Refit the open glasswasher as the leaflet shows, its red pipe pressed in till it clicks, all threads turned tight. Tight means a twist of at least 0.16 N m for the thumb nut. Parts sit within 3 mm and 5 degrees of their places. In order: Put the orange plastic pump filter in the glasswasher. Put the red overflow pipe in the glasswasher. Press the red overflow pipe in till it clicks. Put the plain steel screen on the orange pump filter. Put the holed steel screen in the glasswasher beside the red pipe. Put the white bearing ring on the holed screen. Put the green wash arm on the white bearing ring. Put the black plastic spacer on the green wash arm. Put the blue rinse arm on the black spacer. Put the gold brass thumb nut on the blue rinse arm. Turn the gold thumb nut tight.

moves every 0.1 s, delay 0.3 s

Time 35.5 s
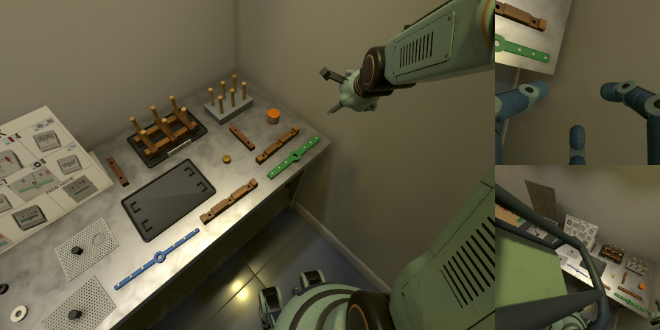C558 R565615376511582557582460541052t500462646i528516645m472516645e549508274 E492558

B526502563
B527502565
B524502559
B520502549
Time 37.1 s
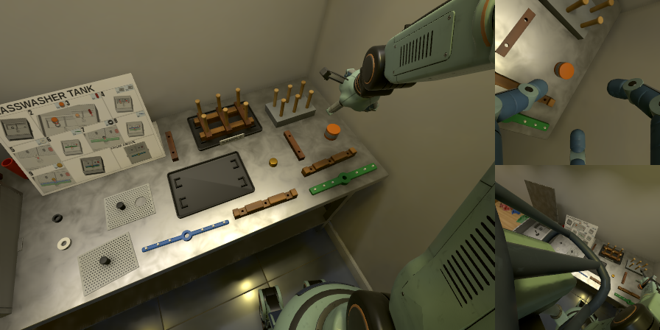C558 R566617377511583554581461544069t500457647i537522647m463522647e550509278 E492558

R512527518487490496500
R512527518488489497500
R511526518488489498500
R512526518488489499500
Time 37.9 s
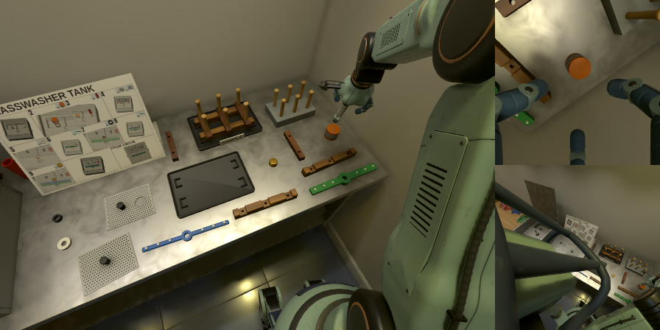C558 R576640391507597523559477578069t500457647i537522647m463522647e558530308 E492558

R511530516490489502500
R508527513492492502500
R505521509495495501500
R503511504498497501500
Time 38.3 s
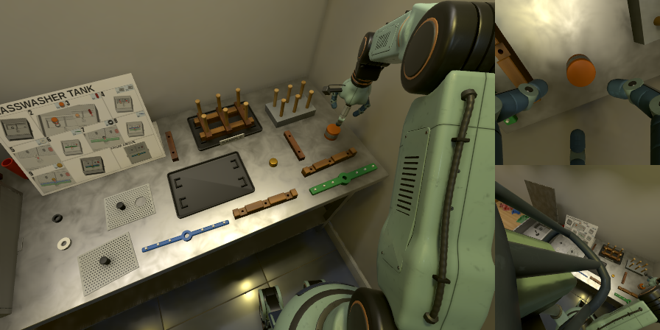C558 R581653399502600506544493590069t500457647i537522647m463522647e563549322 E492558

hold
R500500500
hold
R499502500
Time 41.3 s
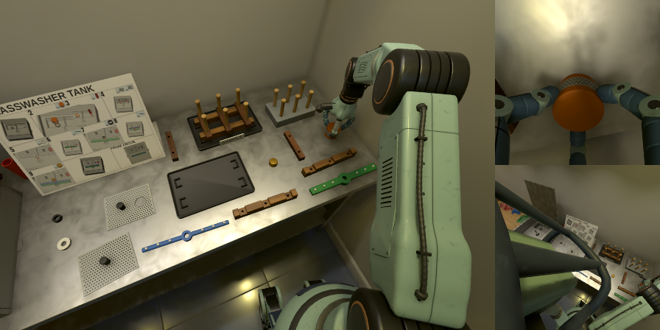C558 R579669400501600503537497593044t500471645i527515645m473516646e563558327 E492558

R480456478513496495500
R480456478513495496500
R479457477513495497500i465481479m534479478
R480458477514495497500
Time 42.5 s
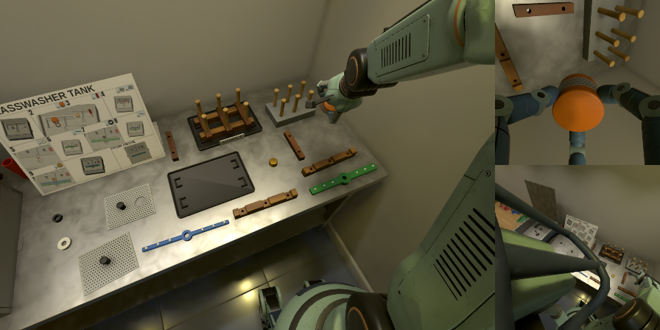C558 R556616377507582557517443581044t500471645i526515645m473515646e548508275 E492558

hold
hold
B500501500
B500504502
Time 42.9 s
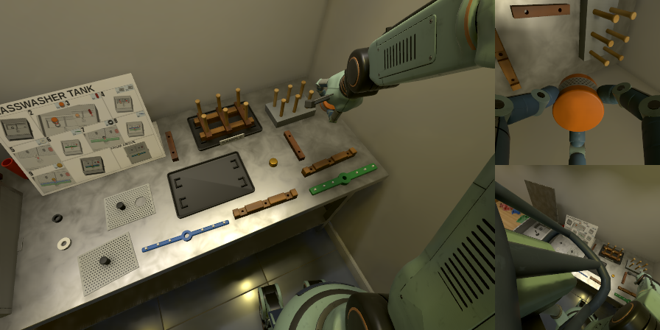C558 R556616377506582557516443580044t500471645i526515645m473515646e548508274 E492558

R499500500 B500509505
B500514508
B500518510
B501521512
Rm535480478 B501525514
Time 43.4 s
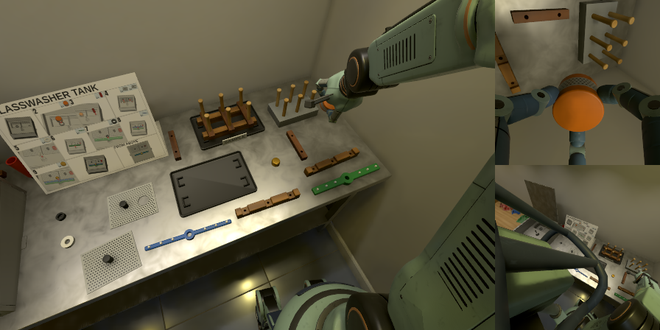C558 R556616377506582557516443580044t500471645i526515645m473515646e548508274 E492558

B501529515
B500532517
B500534519
B500535520
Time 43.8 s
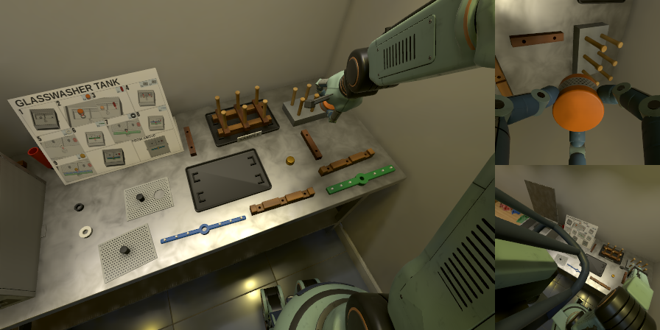C558 R556616377506582557516443580044t500471645i526515645m473515646e548508274 E492558

B501536520
B501537520
B501538520
B500537520
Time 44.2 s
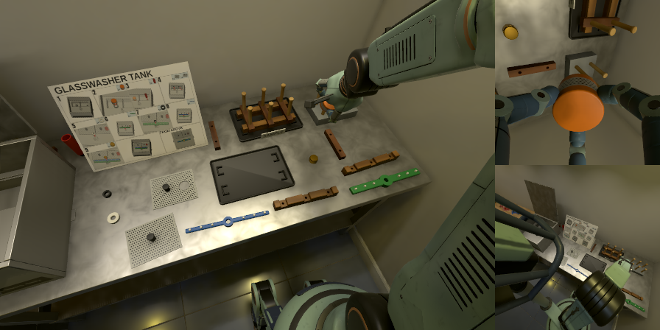C558 R556616377506582557516443580044t500471645i526515645m473515646e548508274 E492558

B500535520
B501533519
B501531517
B501529516
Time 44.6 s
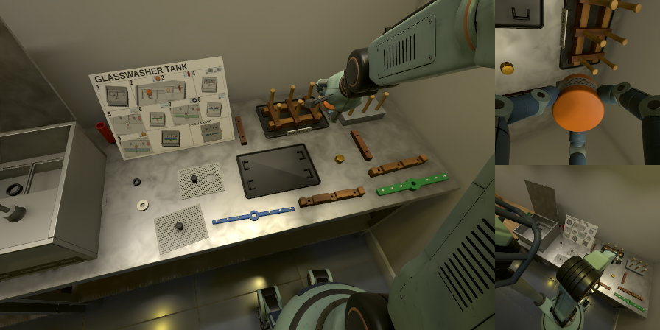C558 R556615377507582557516443580044t500471645i526515645m473515646e548508274 E492558

B500526514
B500522512
B500518510
B501513508
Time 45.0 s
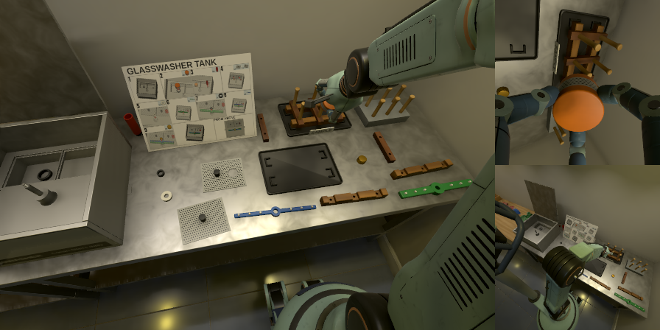C558 R556616377507582557516443580044t500471645i526515645m473515646e549508274 E492558

B501509505
hold
B500502501
B501505503
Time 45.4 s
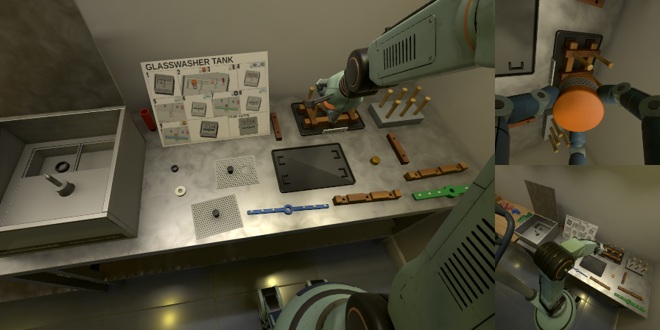C558 R556615377507582557516443580044t500471645i526515645m473515646e548508274 E492558

B502510505
B504514508
B505518511
B507523513
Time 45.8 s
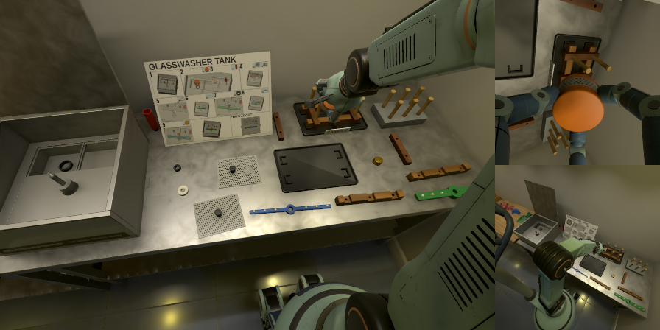C558 R556616377506582557516443580044t500471645i526515645m473515646e548508274 E492558

B507526515
B508529517
Ri465482479m536481478 B509532519
B509534520
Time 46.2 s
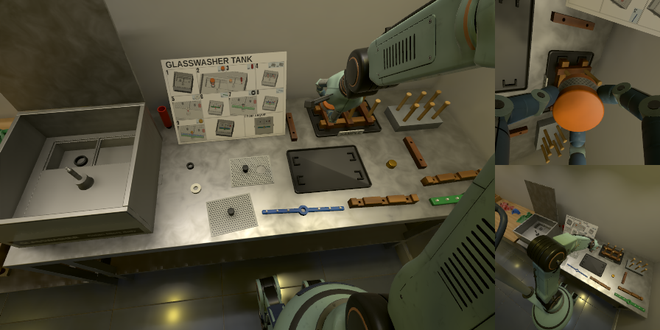C558 R556616377506582557516443580044t500471645i526515645m473515646e548508274 E492558

B509536520
B510537521
B510537522
B510537522
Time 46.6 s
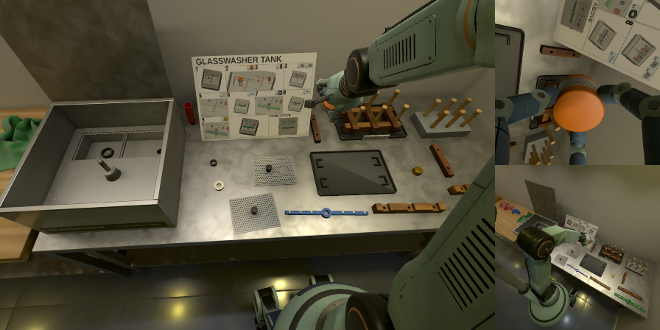C558 R556616377506582557516443580044t500471645i526516645m473516646e548508274 E492558

B510536521
B510535520
B509533519
B508531518
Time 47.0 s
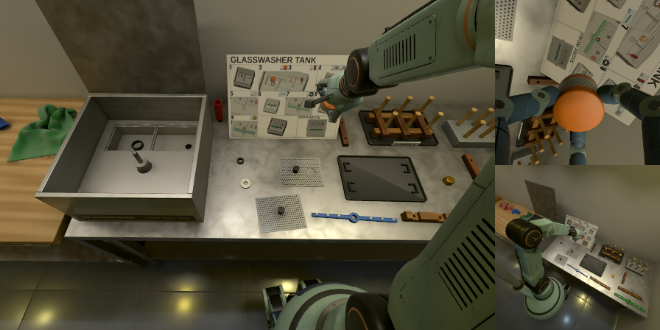C558 R556616377506582557516443580044t500471645i526516645m473516646e548508274 E492558

B508528517
B507526515
B506522513
B505517510
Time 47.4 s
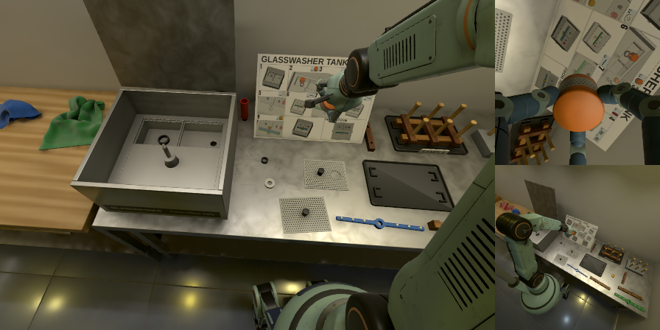C558 R556615377507582557516443580044t500471645i526516645m473516646e548508274 E492558

B504513507
B502508505
B501504502
B501502501
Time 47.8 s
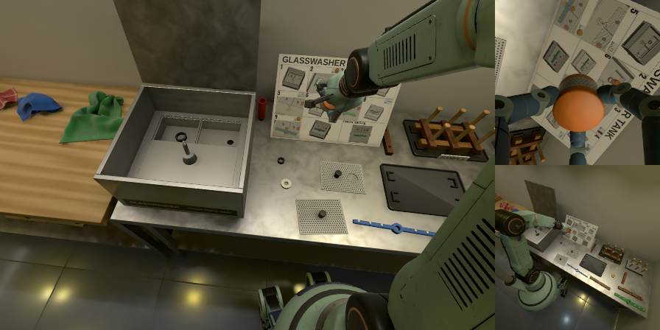C558 R556616377507582557516443580044t500471645i526516645m473516646e548508274 E492558

B503505503
B506511507
B510516510
B512521513
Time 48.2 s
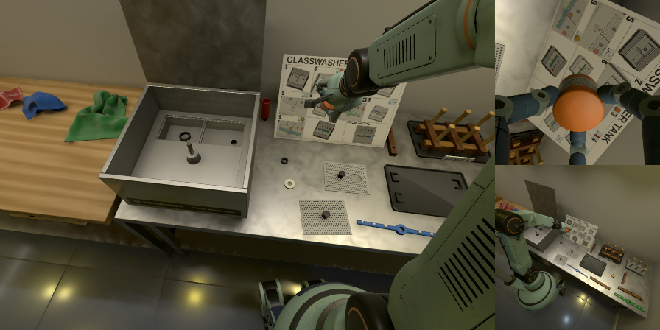C558 R556616377506582557516443580044t500471645i526516645m473516646e547508274 E492558

B514525515
B516528517
B518531519
B519533521
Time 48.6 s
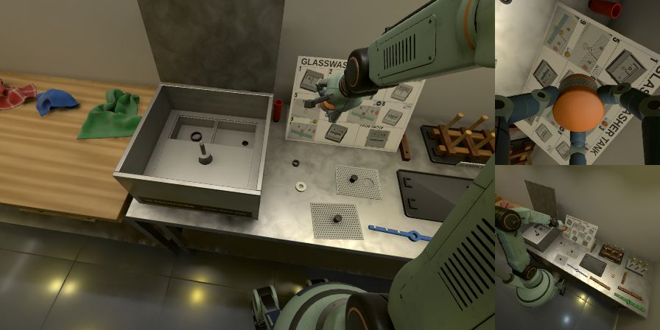C558 R556616377506582557516443580044t500471645i526516645m473516646e548508274 E492558

B520535522
B521537523
B521538523
B521537523
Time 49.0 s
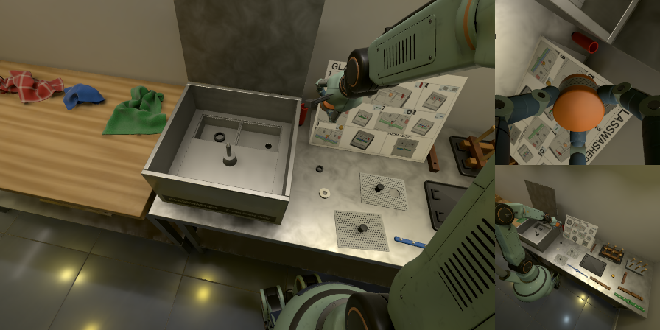C558 R556616377506582557516443580044t500471645i526516645m473516646e548508274 E492558

B520536523
B519534521
B518533520
B517530519
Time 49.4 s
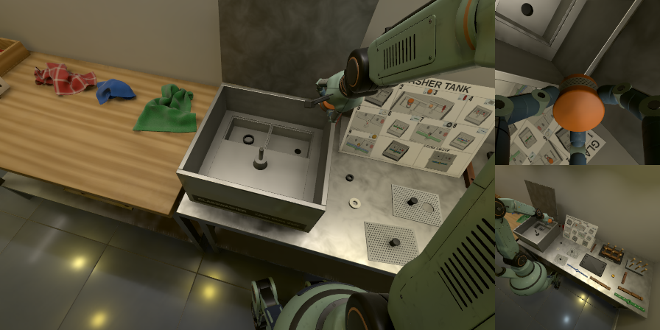C558 R556616377507582557516443580044t500471645i526516645m473516646e549508273 E492558

B516527517
B513523514
B511518511
B508513508
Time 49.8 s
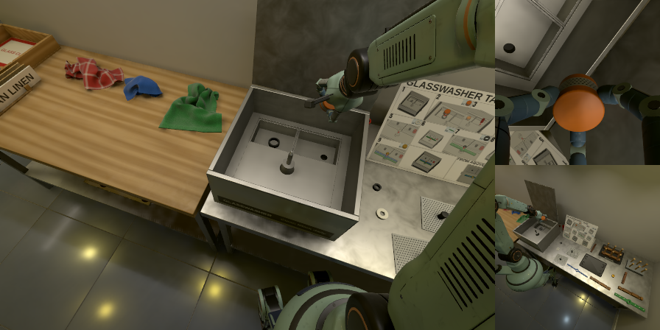C558 R556616377507582557516443580044t500471645i526516645m473516646e549508274 E492558

B505509506
hold
hold
hold
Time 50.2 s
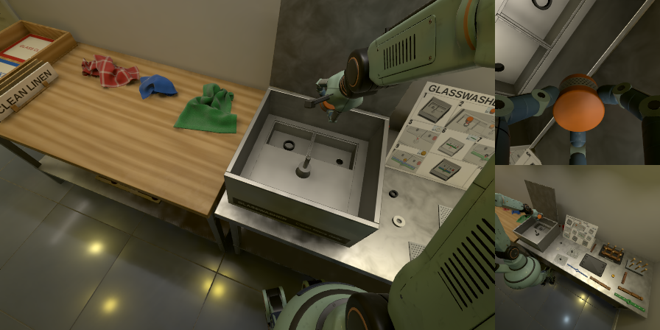C558 R556616377507582557516443580044t500471645i526516645m473516646e548508273 E492558

hold
hold
R495507502496499500500
R490514504492497501500
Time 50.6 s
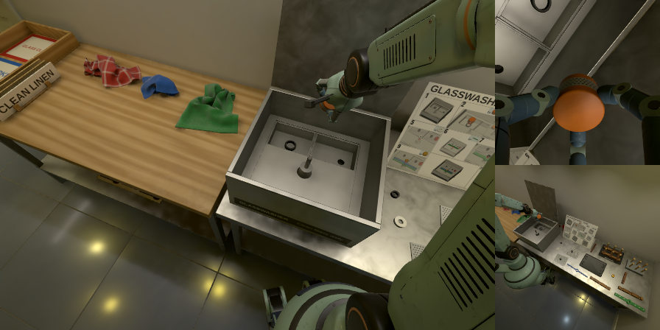C558 R556616377506582557516443580044t500471645i526516645m473516646e548508274 E492558

R486521507488495501500
R484524509485494501500
R482526510483494501500
R482527510483494500500
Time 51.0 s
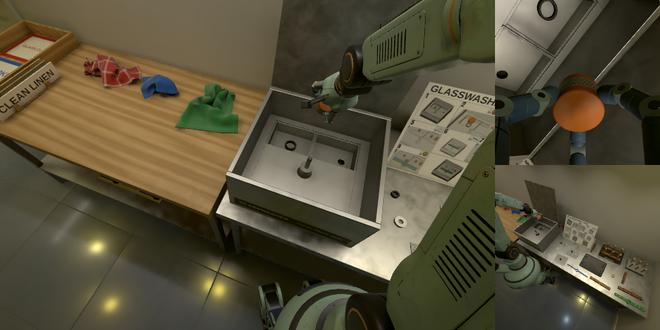C558 R552621378504588548513452587044t500471645i526516645m473516646e548510280 E492558

R483527511484494500500
R483527512484494500500
R484529512484494500500
R485530512486494500500
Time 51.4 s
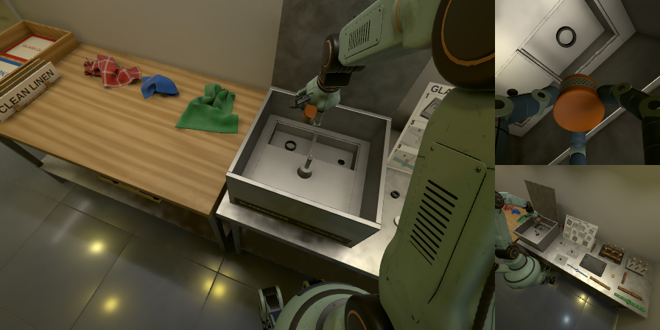C558 R545633382501597525505475597044t500471645i526516645m473516646e546520296 E492558

R489527509489496500500
R493522506493497500500
R497512503497499500500
hold
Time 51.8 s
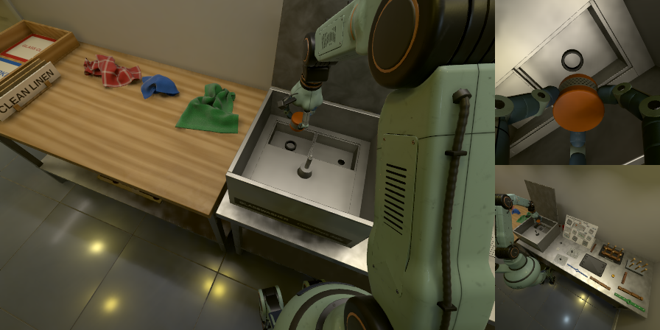C558 R538646386500600503497497600044t500471645i526516645m473516646e544533312 E492558

R500500499500500500500
hold
R500502499
R500511494
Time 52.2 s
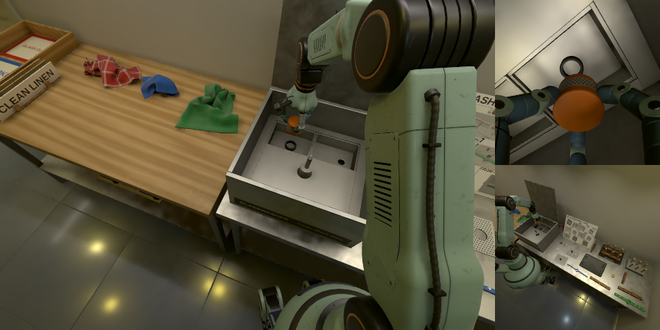C558 R537649387500600500496500600044t500471645i526516645m473516646e543537315 E492558

R499522489
R499527491
R500527497
R500524500
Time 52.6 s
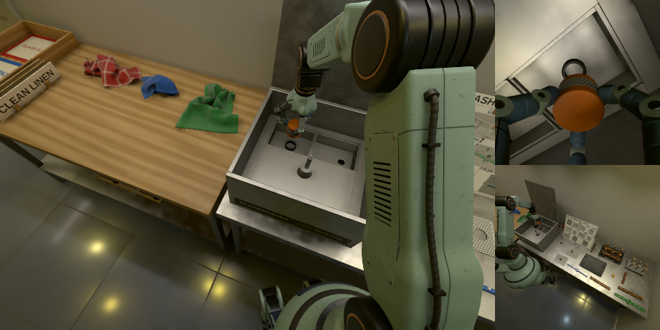C558 R537654384500600500496500600044t500471645i526516645m473516646e543537315 E492558

R500521501
R500517500
R500514500
R500513500t500526488i464483480m536480477
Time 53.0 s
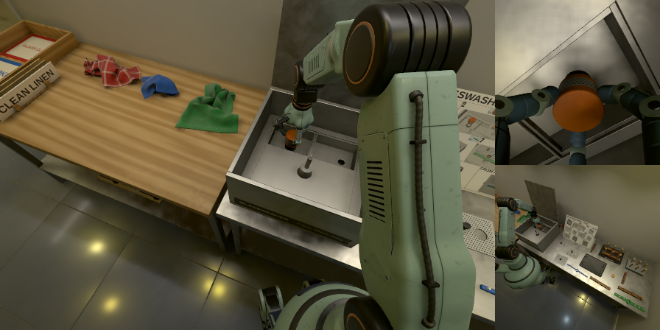C558 R537665383500600500496500600044t500471645i526516645m473516646e542542319 E492558

R500511500
R500508500
hold
hold
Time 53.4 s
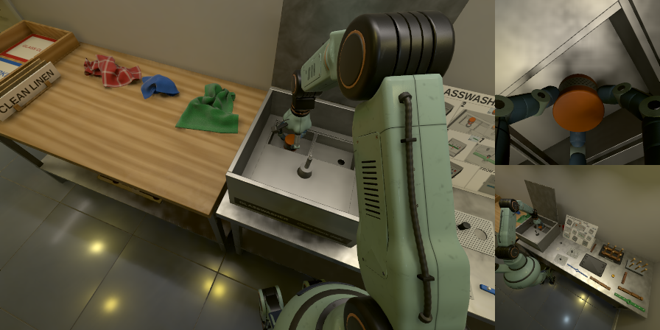C558 R537670383500600500496500600044t500471645i526516645m473516645e542545321 E492558

R500503500t500514495i480491492m520489492
R500500500t500501500i499500500m501500500
R500500500t500498500i502501500m499501500
Rt500496500i503502500m497502500
Rt500494500i504502500m496502500
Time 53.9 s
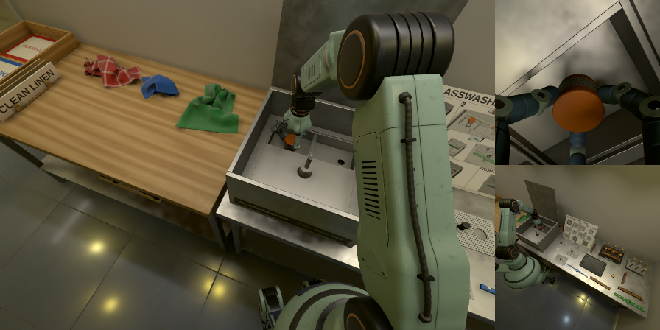C558 R537669383500600500496500600046t500470646i527516646m473516646e542545321 E492558

R500499501t500493500i505502500m495502500
R500496501t500495501m497501501
R500492500i502501501
R500487499
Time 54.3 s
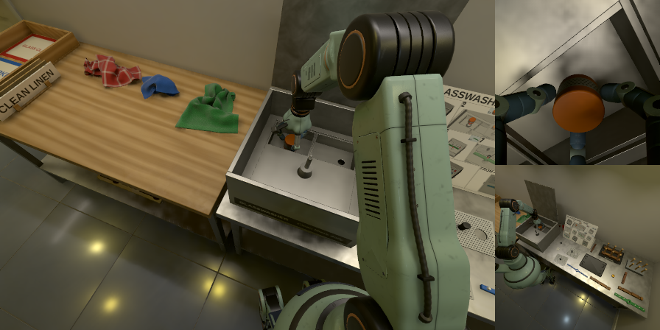C558 R537670383500600500496500600056t500464646i531518646m468518646e542545321 E492558

R500484499
R500489500
hold
hold
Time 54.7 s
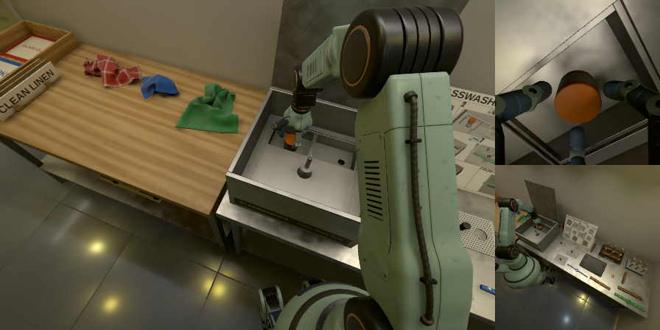C558 R537664383500600500496500600061t500461647i534519647m467519647e542542319 E492558

hold
R506490497503503500500t500505500i495497500m505497500
R513480495506506500500
R519476493509510501500t500505500m505497500
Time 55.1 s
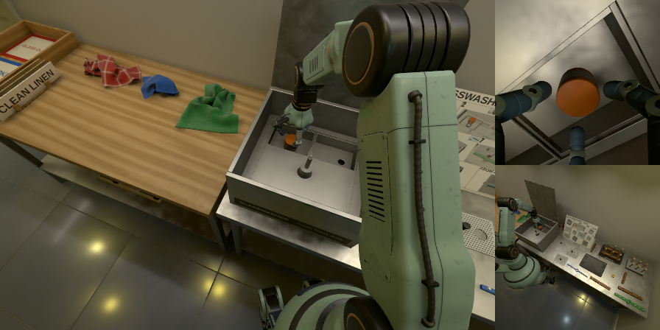C558 R537664383500600500496500600061t500461647i533519647m467519647e542541318 E492558

R524478493511512501500t500505500i495497500m504498500
R528480492512513501500t500503500i495497499m505497499
R530481492512514501500t500513496i483490494m516491494
R531481492511514501500t500505499i493496498m507496498
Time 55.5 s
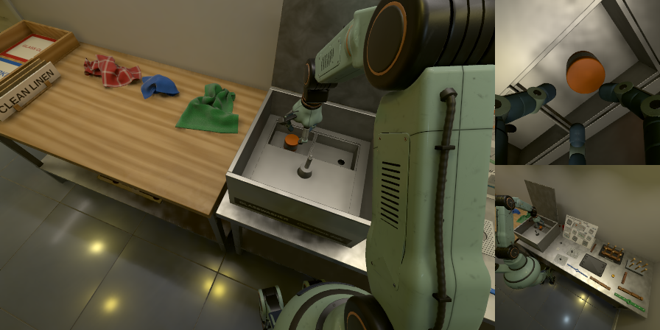C558 R545654381500599513510487599049t500468647i528516647m472516647e546531310 E492558

R533481492511515501500t500499501i503502501m497502501
R535480491511515500500i508505503
R536480490510515500500
R538479489509516501500
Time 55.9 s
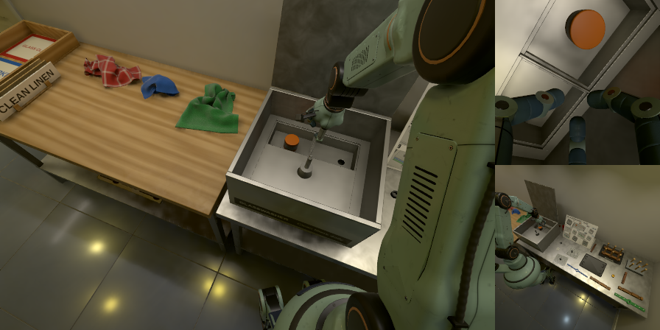C558 R559645378502595531531470590030t500474645i519511644m481511644e551522299 E492558

R540478489508517502500
R540477489506517502500
R541477488505517502500
R542477487504518503500
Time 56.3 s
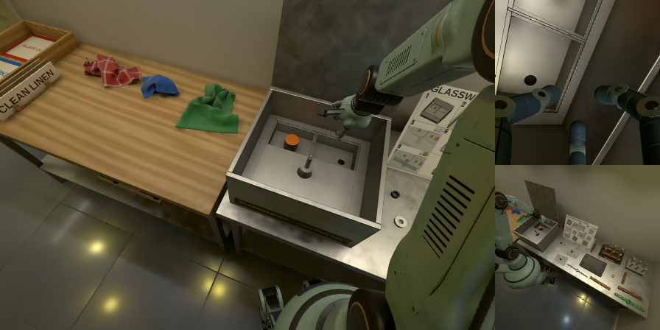C558 R576636374510590542552459575042t500471647i525515646m475515646e555515289 E492558

R543478487504518504500
R543480488503517505500
R543481489501517507500
R543482494501516508500
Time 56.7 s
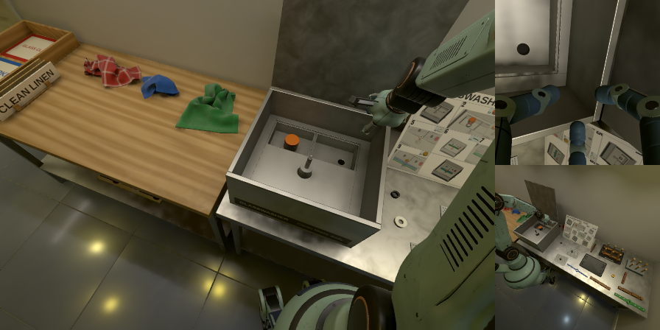C558 R594626369517588545572458556043t500471647i525515646m474515646e558511281 E492558

R543483500501516509500
R541485507500515511500
R540486513499513512500
R536489517499511512500
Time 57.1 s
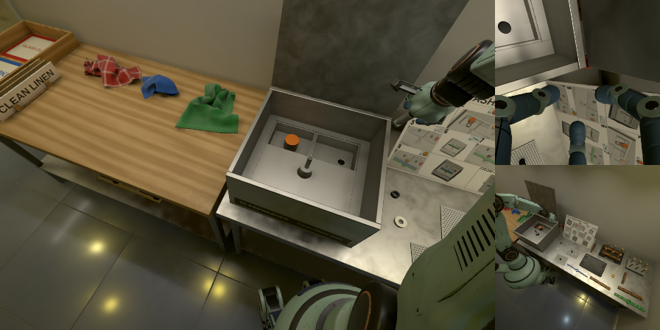C558 R613617366517589543588467535043t500471647i525515646m474515646e563511280 E492558

R529491518500509511500
R523492519499508510500
R519493521499507510500
R515495524498507510500
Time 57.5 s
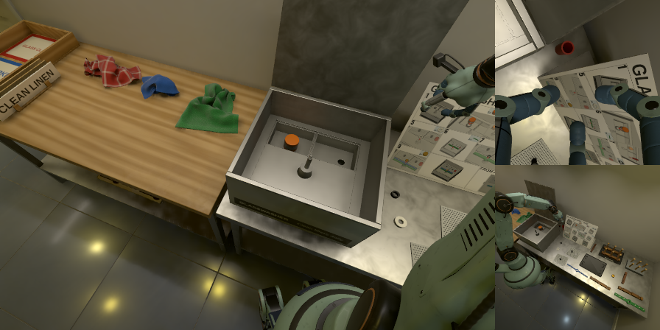C558 R628613373507592539597484519043t500471647i525515646m474515646e573517287 E492558

R512496528497507510500
R506497534496507511500
R499500536495507511500
R491506531495506510500
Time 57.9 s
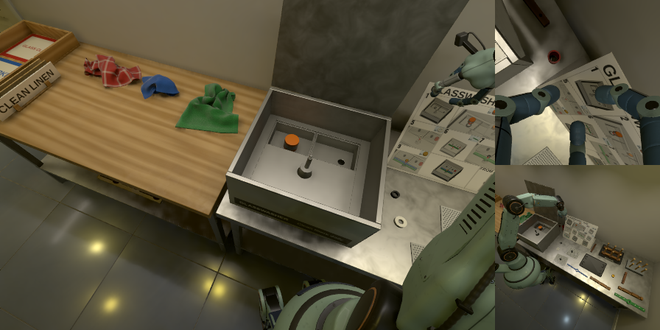C558 R635610383497594535600501508043t500471647i525515646m474515646e583527296 E492558

R484510524495504509500
R481515518494502507500
R481520512494502506500
R482524507494501505500
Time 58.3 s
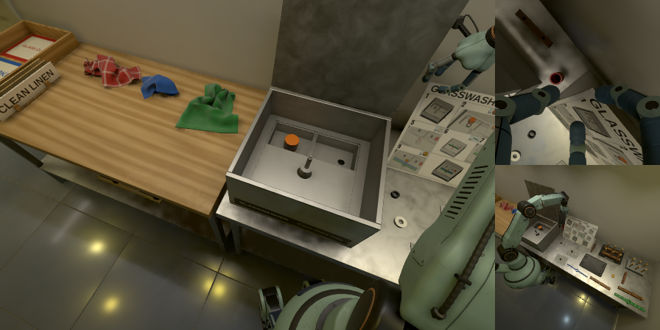C558 R631613396485595528599516498043t500471647i525515646m474515646e590543308 E492558

R485526503494500504500
R489525499495499503500
R493523496496499502500
R496520495497499501500
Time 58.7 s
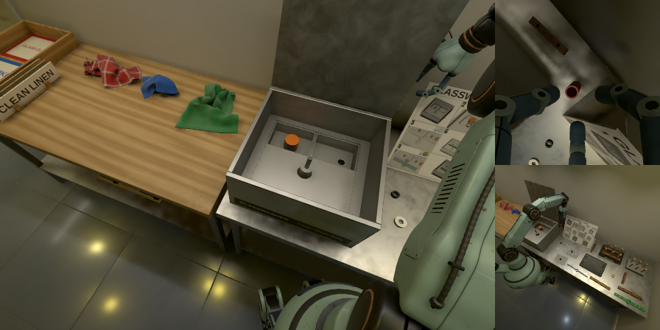C558 R623623399478596519597523495043t500471647i525515646m474515646e590552314 E492558

R497518495497499501500
R498516495497499501500
R499513495
R499508497499499500500
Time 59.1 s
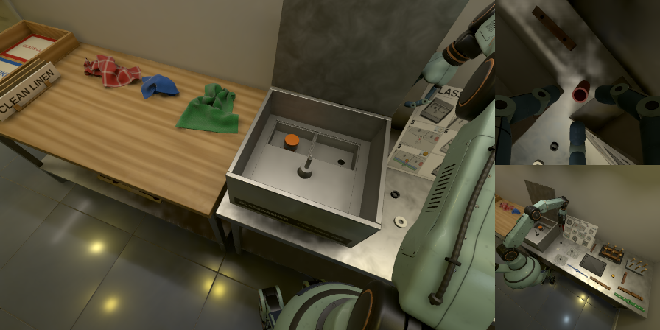C558 R621632397475596513597525495043t500471647i525515646m474515646e591556316 E492558

hold
hold
hold
R498506497501500500500
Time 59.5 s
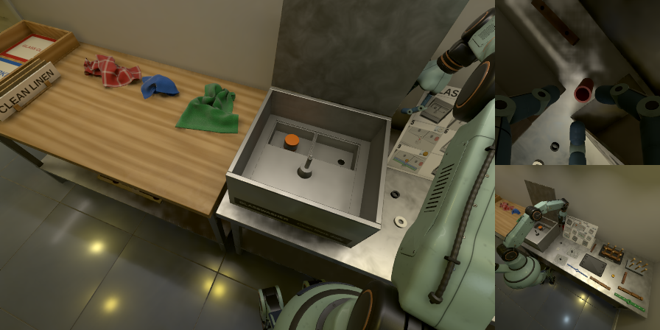C558 R621636396475596511597526496043t500471647i525515646m474515646e591556317 E492558

R497512495502500500500
R497515495503501499500
R498515495503502499500
R499516496502503499500
R501516497502504498500
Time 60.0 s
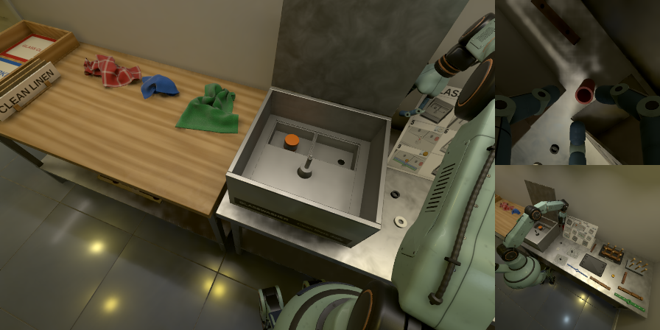C558 R620639394475596513597526496043t500471647i525515646m474515646e590553315 E492558

R501517497503505497500
R500516496503505497500
R500515496503504498500
R501513498503503498500
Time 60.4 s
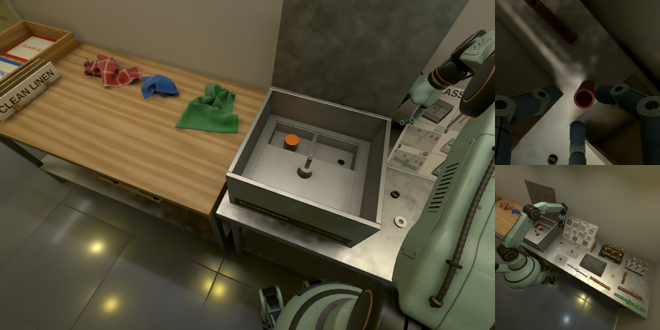C558 R620646393478596518597524492043t500471647i525515646m474515646e589551314 E492558

R501508499
R500502500500501499500
hold
hold
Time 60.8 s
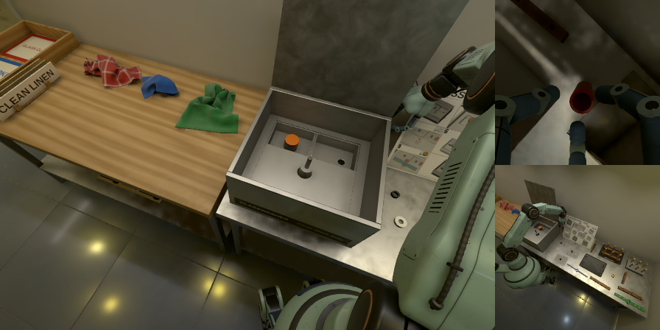C558 R620652392482596523597521488043t500471647i525515646m474515646e588549314 E492558

R500505499501501500500
R500509498503502499500
R500510498503503498500
R500510498503503498500
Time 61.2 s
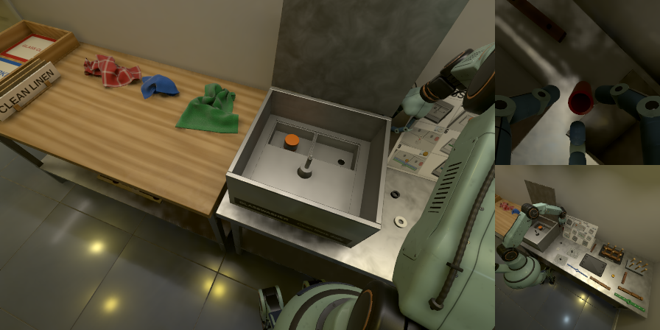C558 R620653392483596523597520487043t500471647i525515646m474515646e588549314 E492558

R500511499503503498500
R501511499504504498500
R501510500504504498500
R501508500503503498500
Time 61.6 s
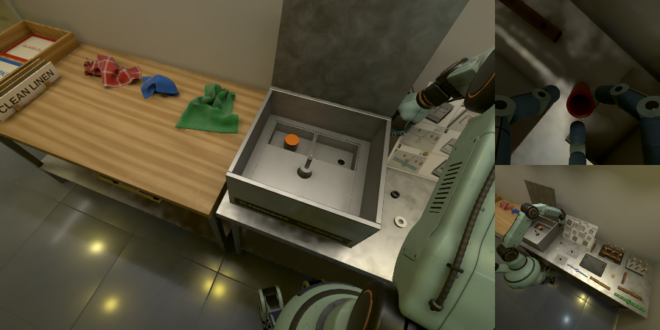C558 R620657391487595528597519484043t500471647i525515646m474515646e587548313 E492558

R500505500
hold
hold
hold
